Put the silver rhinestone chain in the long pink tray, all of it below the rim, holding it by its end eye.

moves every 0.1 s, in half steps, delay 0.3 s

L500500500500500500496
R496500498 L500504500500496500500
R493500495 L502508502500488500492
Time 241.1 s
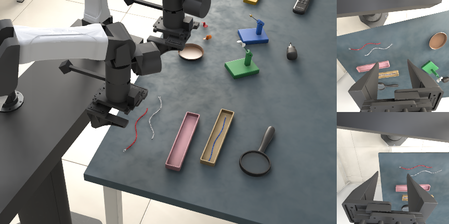C544 R466735489500600502540498591075 L500729549500600501541499591075

R481500492 L502512502500478500500
R471496486 L500516502500466502487
R462492479 L500518502500458502500
R455490474 L500520500500454500496
R449492469 L502524500500454500500
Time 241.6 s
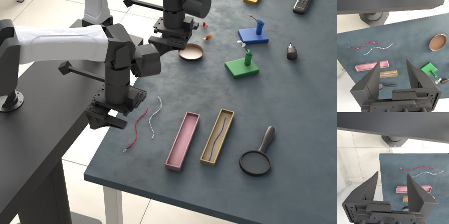C544 R464736488499600501540500591075 L501730549500600501532499595062

R450496467 L502526498498456500496
R453498470 L502526500498456500500
R461498475 L502526498498454500495
R470496480 L500524498498454498500
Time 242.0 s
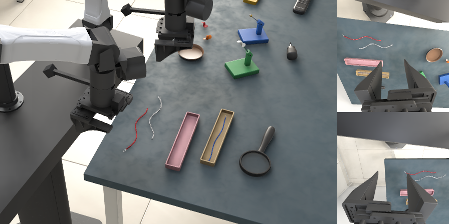C544 R455735483499600501541499591075 L501735549499600501504499600054

R480496485 L500524498498454498496
R489498491 L500526498498456500500
L502528498498456500496
L500528500498454500500
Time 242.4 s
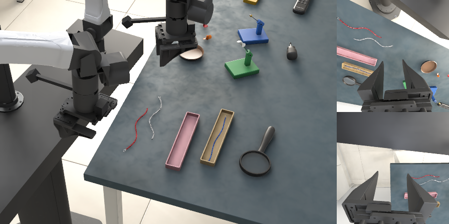C544 R448735479499600501541499591075 L501740549498600501474498597045

L500528500500454500495
L500528498500454498500
L500528498498454498496
L500530500498454498500
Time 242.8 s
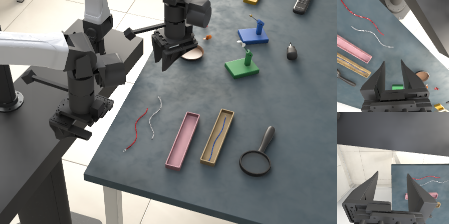C544 R447735478499600501541499591075 L501746549497600501448498585036

L500530500500454500495
L500528498500456500500
L500528498500456498496
L500528500498456498500
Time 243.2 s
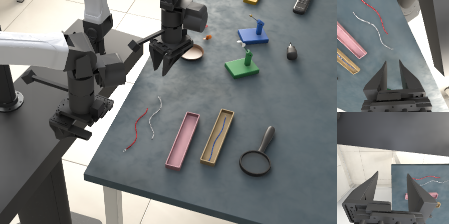C544 R447735478499600501541499591075 L501752549497600501425497566027

L498528500498456500500
L498528500500454500500
L498528498500454498500
L498528498500456498500
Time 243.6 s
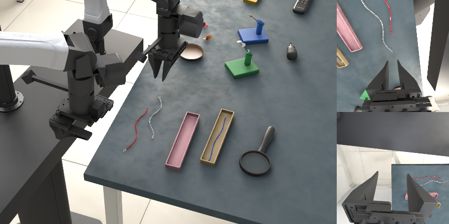C544 R447735478499600501541499591075 L501757549496600501410496542023

L499524496500458498500
L497520496500466498500
L497516496498476500500
L496512498498486500500
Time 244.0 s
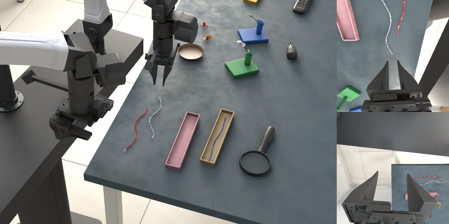C544 R447735478499600501541499591075 L500763549496600501401496514023

L498510498
L496508498
hold
hold
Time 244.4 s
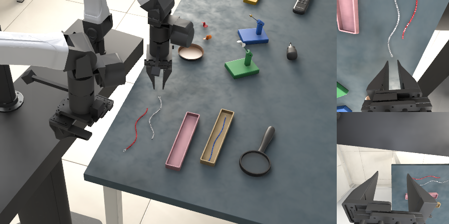C544 R447735478499600501541499591075 L500766548496600500400496499023

L496504498
L498512500
L498522500
L498530500
L496534501499498504500
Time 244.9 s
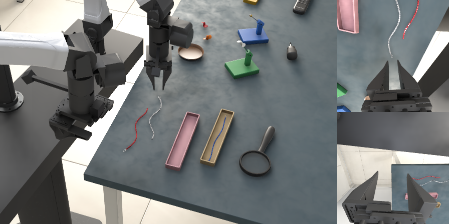C544 R447735478499600501541499591075 L500767548496600500400496499023

L496532501
L496528501
L498524502
L496520501
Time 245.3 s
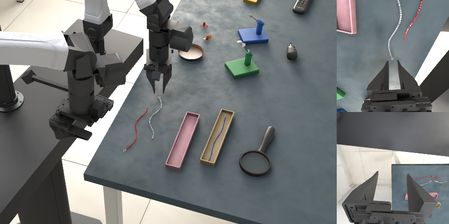C544 R447735478499600501541499591075 L500771548496600500400496499023

L496516501
L496516501
hold
hold
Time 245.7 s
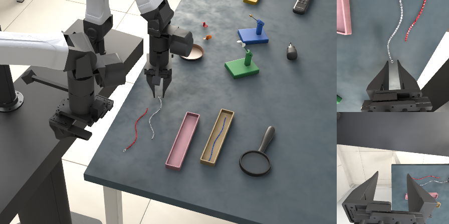C544 R447735478499600501541499591075 L500774548496600500400496499023

L496516501500500502484
hold
L500516502
L498516504500498500497
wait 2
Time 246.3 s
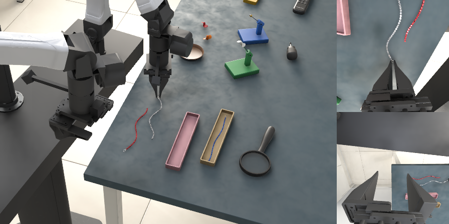C544 R447735478499600501541499591075 L500774548495600499400495499006

L493516507502500502507
hold
hold
hold
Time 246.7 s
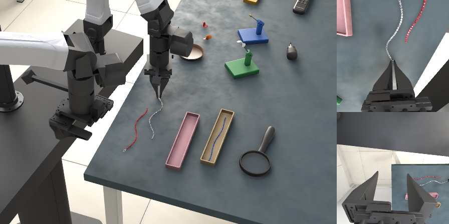C544 R447735478499600501541499591075 L501774548496600499400496499006

L493516507
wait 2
L500494502
L505472495
L510452487502502500500
L516436472497504496500
L516430450495510491500
L515432431493514491500
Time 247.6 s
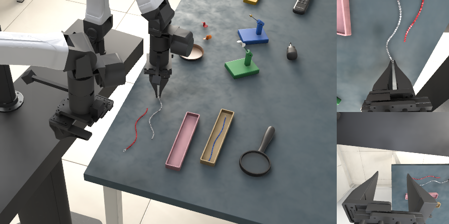C544 R447735478499600501541499591075 L500772548492600500400492499006

L510438423493518493500
L508442420493518493500
L506446420493518495500
L504452420494520497500
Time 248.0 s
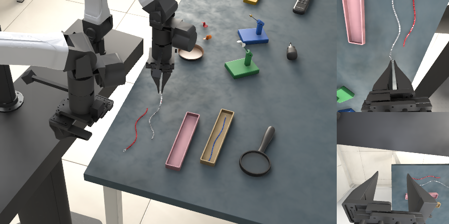C544 R447735478499600501541499591075 L502760538496600498400497507006

L506452420494520497500
L506448418495518495500
L507444416495518495500
L505444416495518495500
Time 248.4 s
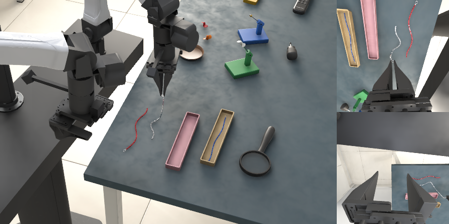C544 R447735478499600501541499591075 L503750523500600493402502521006

L504448418497516496500
L504452424497516496500
L505458432499514496500
L505462442499514496500
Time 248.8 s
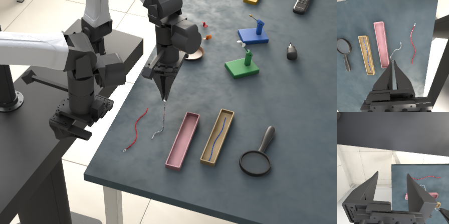C544 R447735478499600501541499591075 L505739508504599489406507532006

L510468449501512496500
L516474456501510496500
L521482462
L522490471502506498500
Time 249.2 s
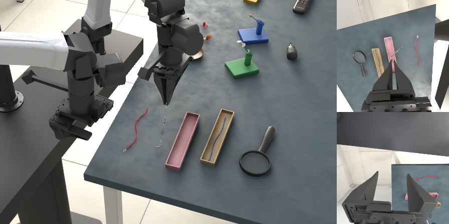C544 R447735478499600501541499591075 L506730495505599486409511540006

L521494476502506498500
L518498482
L516500488
L511502493502504498500
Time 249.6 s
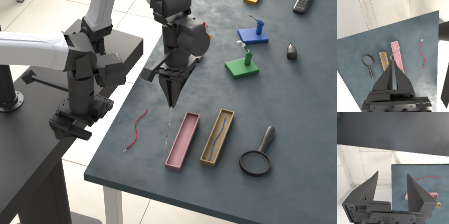C544 R447735478499600501541499591075 L510726489507599485411513543006

L508504497
hold
hold
hold
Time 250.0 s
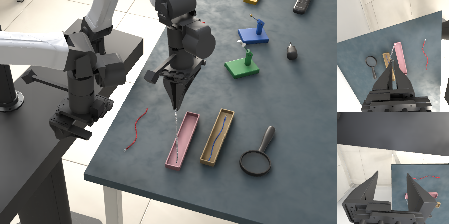C544 R447735478499600501541499591075 L513725486507599484412513545006

hold
hold
hold
hold
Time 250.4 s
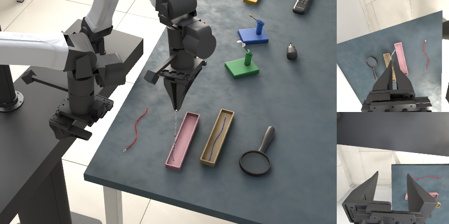C544 R447735478499600501541499591075 L513725486507599484412514545006

hold
hold
hold
hold
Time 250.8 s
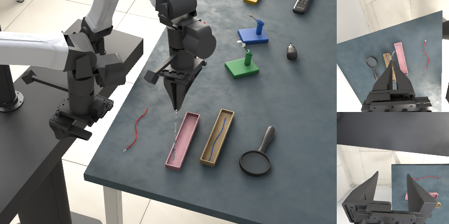C544 R447735478499600501541499591075 L513725486507599484412514545006

hold
hold
hold
hold
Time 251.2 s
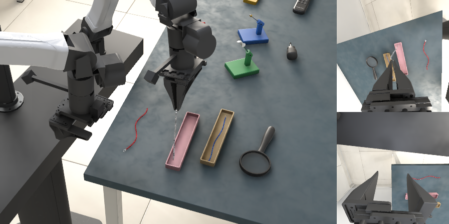C544 R447735478499600501541499591075 L513725486507599484412514545006

hold
hold
hold
hold
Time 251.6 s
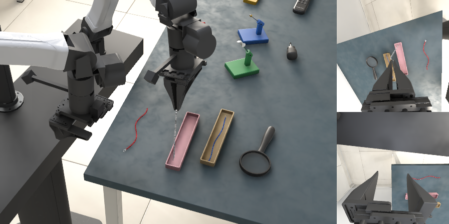C544 R447735478499600501541499591075 L513725486507599484412514545006

hold
hold
hold
hold
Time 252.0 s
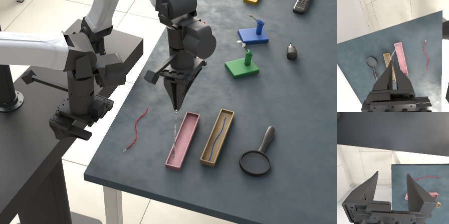C544 R447735478499600501541499591075 L513725486507599484412514545006

hold
hold
hold
hold
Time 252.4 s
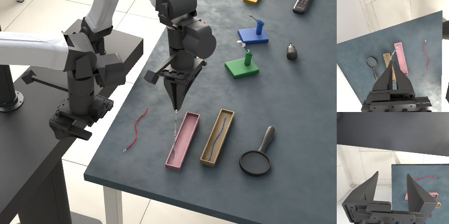C544 R447735478499600501541499591075 L513725486507598484412514545006

hold
L503506506
L504506513
L505510521504500502500
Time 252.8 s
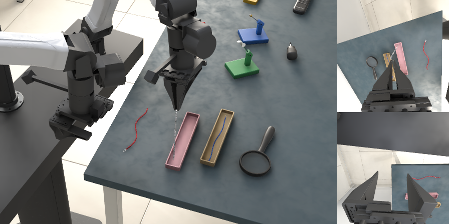C544 R447735478499600501541499591075 L513725486507598484412514545006

L508516529504498502500
L510520535504496502500
L511524540502496502500
L515530544502496502500
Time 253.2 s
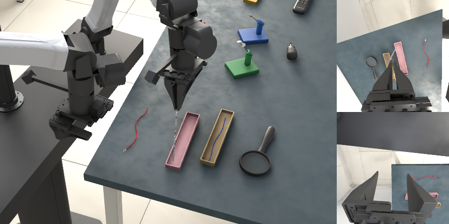C544 R447735478499600501541499591075 L513727488506599486411512545006

L518540549502494502500
L518550553502494502500
L517558557502494502500
L517560559504494502500
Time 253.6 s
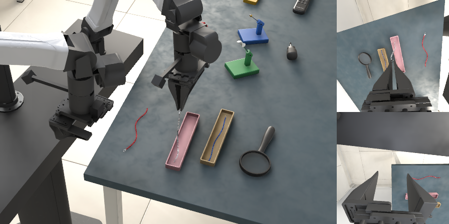C544 R447735478499600501541499591075 L516735496503599490410507542006

L517564559503494504500
L517568561503494504500
L517572561504494502500
L515574558504494502500
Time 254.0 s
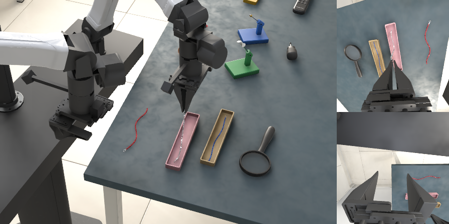C544 R447735478499600501541499591075 L519748506501600494407503538006

L513574556505494505500
L512570552507494507500
L508566545507496507500
L504558535505498505500
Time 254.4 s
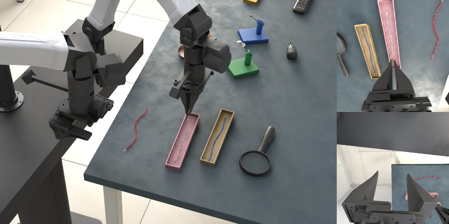C544 R447735478499600501541499591075 L522760517500600496406501533006

L501548526506498503500
L498536516
L499528510
L499522508
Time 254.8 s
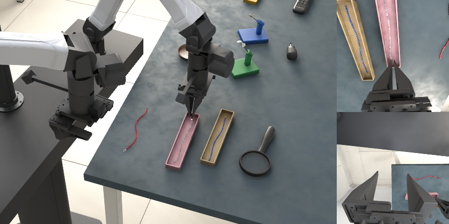C544 R447735478499600501541499591075 L524770524497600499405497530006

hold
hold
hold
L497514510502500502510
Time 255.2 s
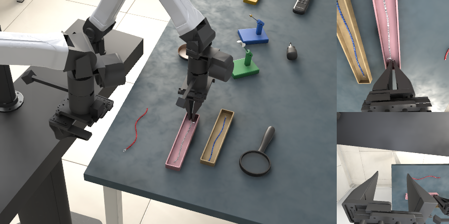C544 R447735478499600501541499591075 L524773524497600499405497530006

L497514510502500502506
hold
hold
L497500508
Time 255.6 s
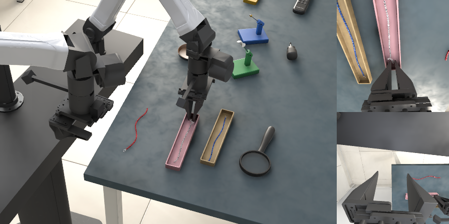C544 R447735478499600501541499591075 L525773524497600499405498530012

L503480504
L508456503
L512434498
L508420501
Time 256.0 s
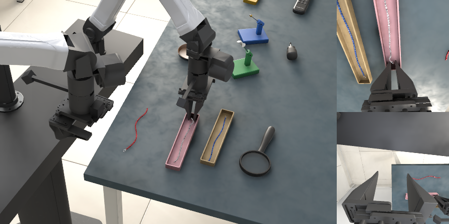C544 R447735478499600501541499591075 L524772525496600500405496530012

L499410510
L481412520499500494523
L466420532
L455438539500500498540
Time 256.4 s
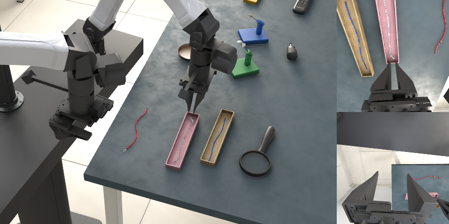C544 R447735478499600501541499591075 L524761525494600501405494530012

L448460542502502500540
L457480535
L475490521
hold
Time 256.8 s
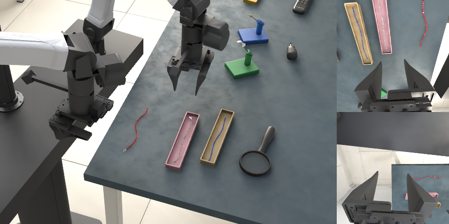C544 R447735478499600501541499591075 L517749531496600500405497530075

hold
hold
L495496509
hold
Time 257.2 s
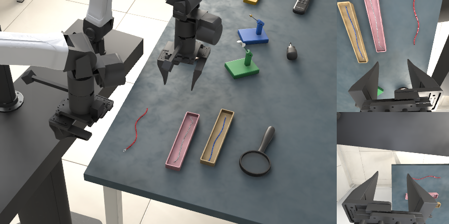C544 R447735478499600501541499591075 L514748532496600500405496530075

hold
hold
hold
hold
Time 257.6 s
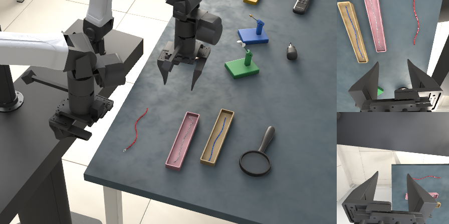C544 R447735478499600501541499591075 L514748532496600500405496530075

hold
hold
hold
hold
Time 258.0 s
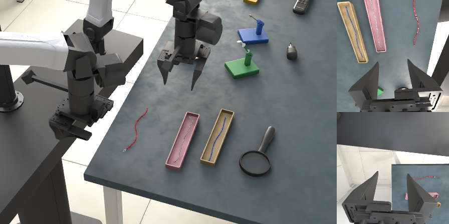C544 R447735478499600501541499591075 L514748532496600500405496530075

done
